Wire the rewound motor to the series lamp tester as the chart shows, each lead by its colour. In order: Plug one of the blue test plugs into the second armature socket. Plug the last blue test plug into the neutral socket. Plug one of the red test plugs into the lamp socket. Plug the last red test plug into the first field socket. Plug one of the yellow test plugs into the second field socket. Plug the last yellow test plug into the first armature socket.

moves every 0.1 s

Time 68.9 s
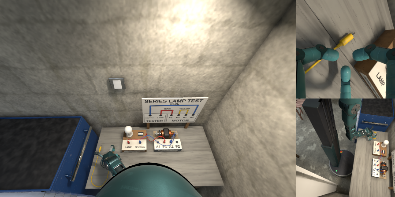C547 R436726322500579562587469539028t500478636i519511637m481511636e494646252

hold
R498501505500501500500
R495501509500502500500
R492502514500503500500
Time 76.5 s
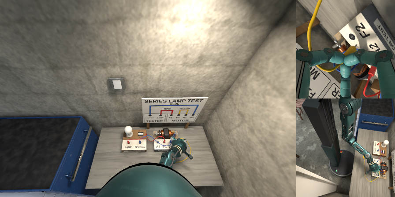C547 R554708336516578561407533482002t500490637i505503634m490506636e498647243

R499503501
hold
hold
hold
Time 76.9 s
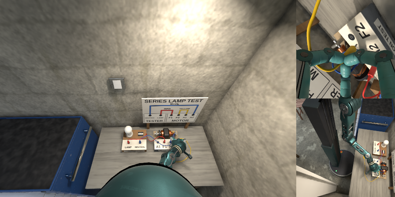C547 R554709336516578561408533481002t500490637i505503634m490506637e499647244

hold
R504501503501500500500
R507502506502500499500
R509505508502499499500
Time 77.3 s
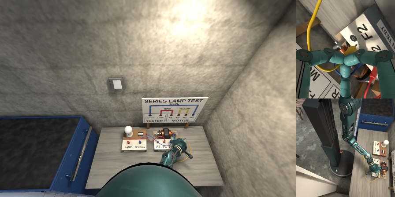C547 R555709338516577562408534482002t500490637i505503634m490506637e499647245

R508507508501499499500
R505506506
R502504503
R500503501
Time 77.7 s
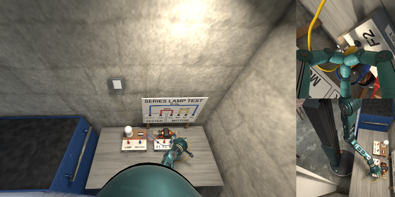C547 R558712340516576563408535481002t500490637i505503634m490506637e501647248

R499504500
R499504500
R500503500
R500503500
